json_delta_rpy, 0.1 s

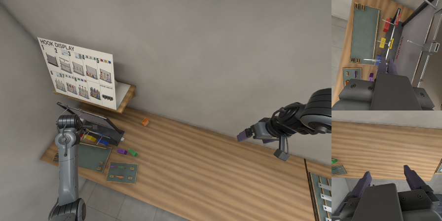R 391 -348 486, 0 0 -100, 0 -100 0, 94. L 444 521 287, 15 33 -93, 98 -16 10, 8. Head 4 62. Camera 224 4 1005, 47 3 -88, 7 -100 0

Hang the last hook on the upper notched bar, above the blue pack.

{"left": {"position": {"x": 15.3, "y": -8.5, "z": 16.3}, "rotation": {"roll": -0.8, "pitch": 0.8, "yaw": -0.9}, "grip": 0.00}}
